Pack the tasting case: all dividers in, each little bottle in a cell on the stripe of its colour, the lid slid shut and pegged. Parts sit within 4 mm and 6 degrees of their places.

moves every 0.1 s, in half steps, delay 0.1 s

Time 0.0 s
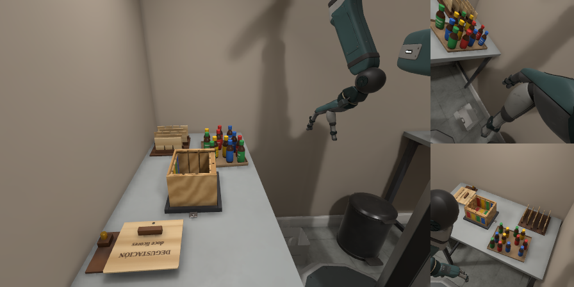C525 R599575438500600500460500592096t515488623i521606624m504606625e597445452

hold
Rm500498500
Ri498500500m500481499
Ri496500500m500456485
Ri495500500m501445462
Rm502459456
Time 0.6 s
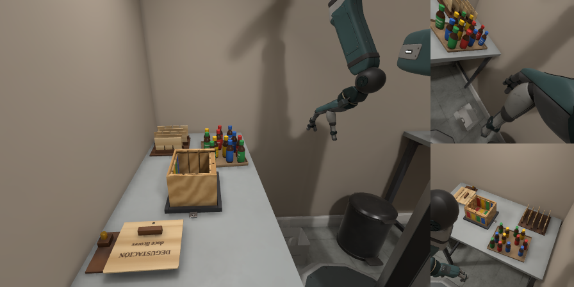C525 R599575438500600500460500592092t515488623i519605624m504584623e597445452

Ri498500500m502482469
Rm501496487
Rm500499494
Rm500500495
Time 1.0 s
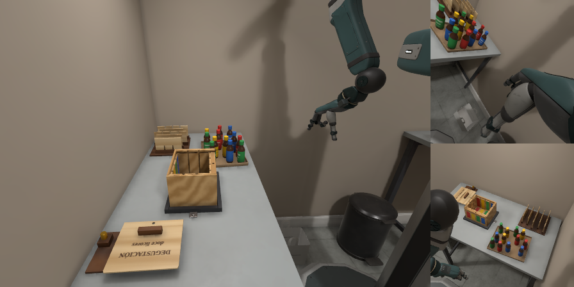C525 R599575438500600500460500592072t515488623i516605624m506544579e597445452

B500500506
B499500520
B498500539
B496500554
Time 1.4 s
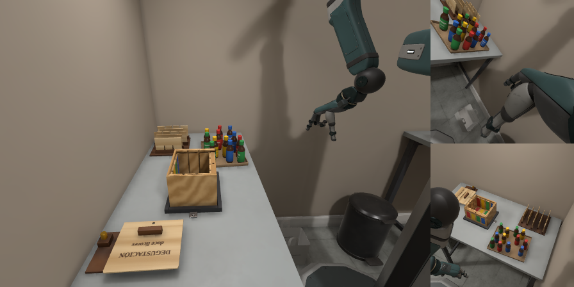C525 R597575437500600500458500591072t515488623i516605624m506544574e595445451

R500500498 B496500561
B496500560
B497500552
B498500536
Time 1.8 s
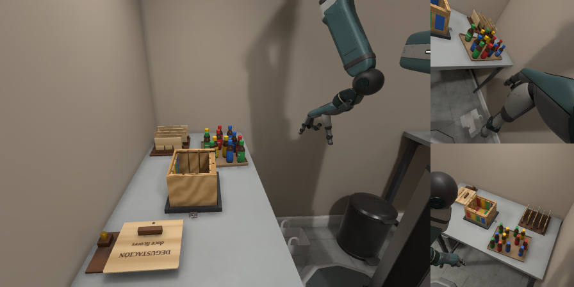C525 R588575427500600500443500582072t515488623i516605624m506544574e583445441

B500500517
B508500504
R500500502 B521500502
B537500504
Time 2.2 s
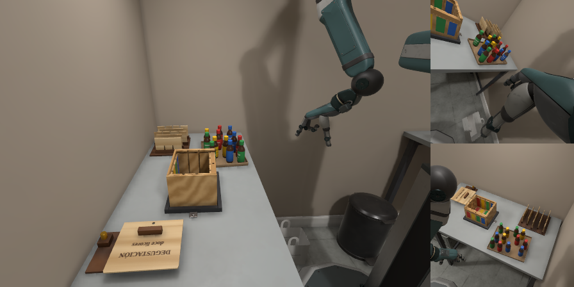C525 R583575424499600500438500578072t515488623i516605624m506544574e578445437

B549500507
B556500508
B555500509
B549500508
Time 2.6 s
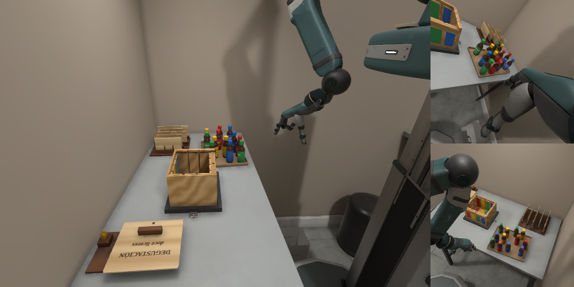C525 R561575429500600500436500577072t515488623i516605624m506544574e559445441

B538500507
B524500504
hold
hold
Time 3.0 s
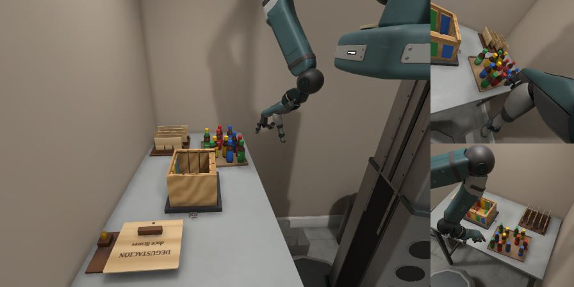C525 R546576432500600500435500576072t515488623i516605624m506544574e541445444

hold
hold
hold
hold
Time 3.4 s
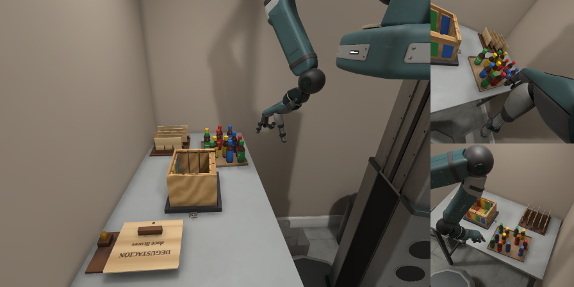C525 R547575431500600500435500576072t515488623i516605624m506544574e541445444

hold
hold
hold
R475498518500504504500t500503501i500497501
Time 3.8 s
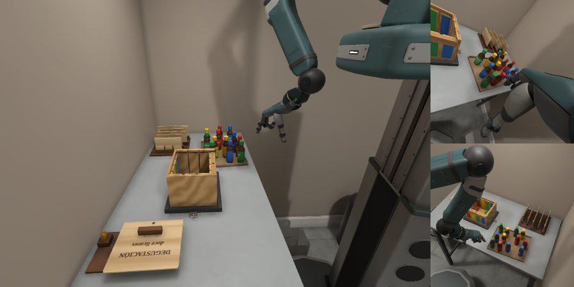C525 R548575431500600500435500576072t515488623i516605624m506544574e541445444

R448494539497508510500t500512501i500489501
R422492557495512514500t500511501i500489501
R410492567495514516500t500513500i500487500
R401490572495514518500t500511500i500487500
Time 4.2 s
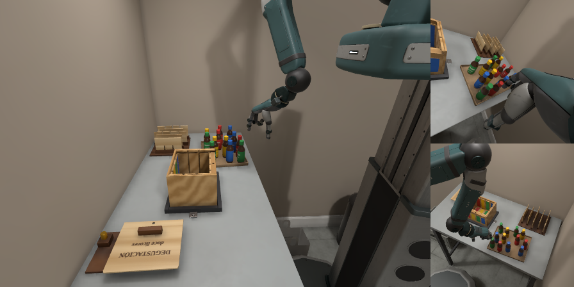C525 R538574438494600498439498579057t515497625i516595625m506544574e541440442

R401490572495516520500t500512500i500487500
R401490572495516520500t500514500i500487500
R401490572495516520500t500512500i500488500
R401490572493516520500t500510500i500488500
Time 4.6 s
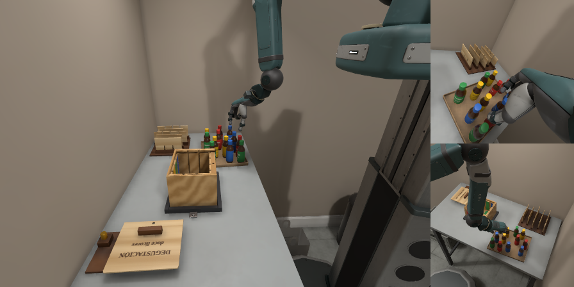C525 R513572455478597495450493586032t515514624i516578625m506544574e539436439

R403490572493516520500t500509500i500488500
R403490572493516520500t500509500i500490500
R403492572493516522500t500510500i499495500
R403492572493516522500t500502499i500497499
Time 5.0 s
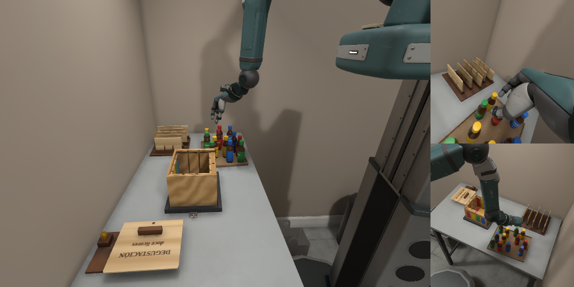C525 R492570471464593493462492592014t515525625i516564625m506544574e537438438

R403492572493516520500t501513497i502485496m500500498
R405492572491516519500t500503499i500497499m500499500
R405492574491516521500t501512497i502490497m500500498
R405492574493516522500t500498501i499507502m500500501
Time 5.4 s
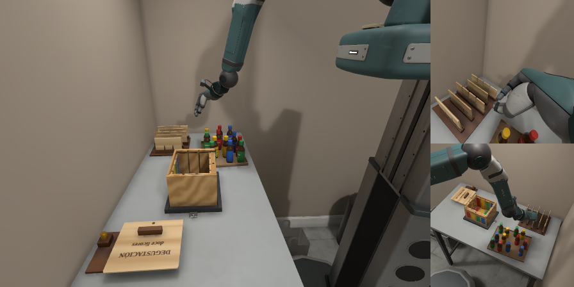C525 R470568486450586492474494596001t516534623i516556623m506543573e535445438

R405492572493516522500t500502500i500499500m500501500
R405494570491514521500t499494502i498507502m500500502
R412494569491514519500t499497501m500500501
R430496556493512516500
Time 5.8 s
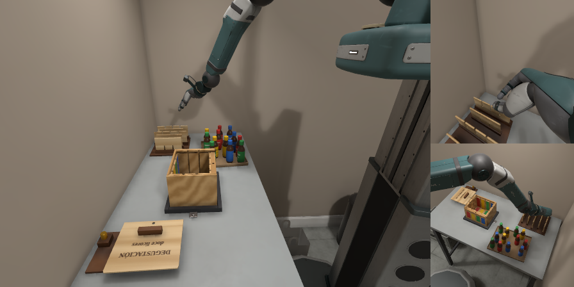C525 R449566500437577492485498599003t515533624i516559624m506544574e532459439

R453498539495508512500
R477500521500504508500
hold
R502500504
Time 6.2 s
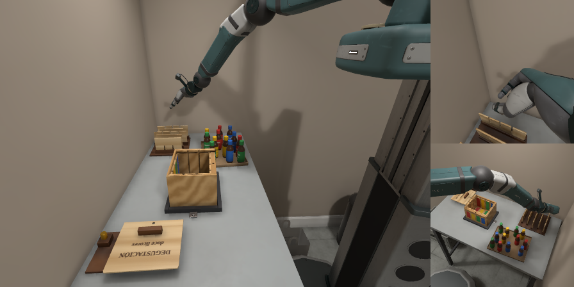C525 R440565507431572493490500599005t515532624i515561625m506544574e531472438

hold
hold
hold
hold
Re500498500
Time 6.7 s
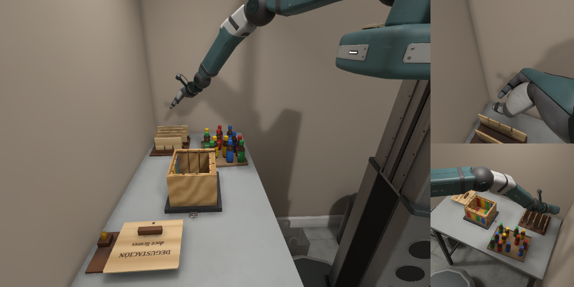C525 R440565508431572493490500600005t515532624i515561625m506544574e532472438

Re500496500
R500498500e498496502
Re498494502
Re498496502
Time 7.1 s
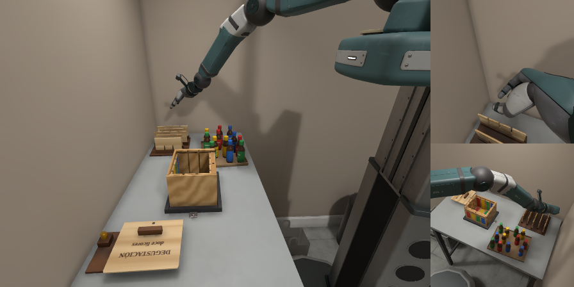C525 R440566508431572493490500600005t515532624i515561625m506544574e532472439

Re498498500
Re498498500
hold
hold
hold
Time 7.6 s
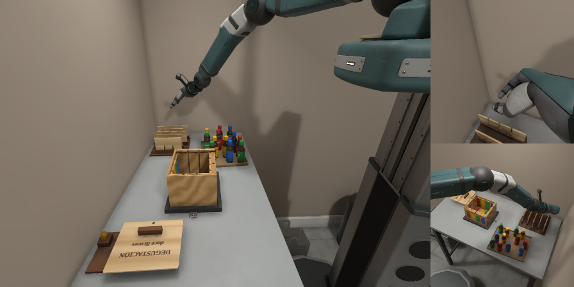C525 R440565508431572493490500600005t515532624i515561625m506544574e531472439

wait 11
R500502500
R500512500e500512500
R500528500e500528500
R500544500e500542500
R500552500e500552500
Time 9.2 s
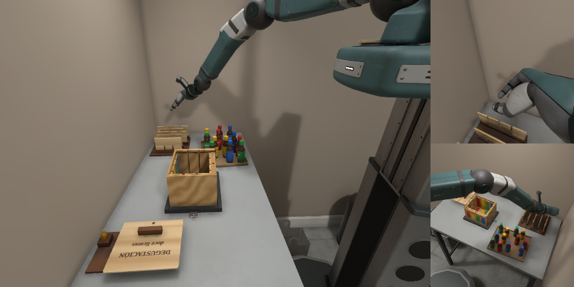C525 R440569508431572493490500600005t515532624i515561625m506544574e531475439

R500552500e500552500
R500548500e500548500
R500546500e500546500
R500542500e500542500
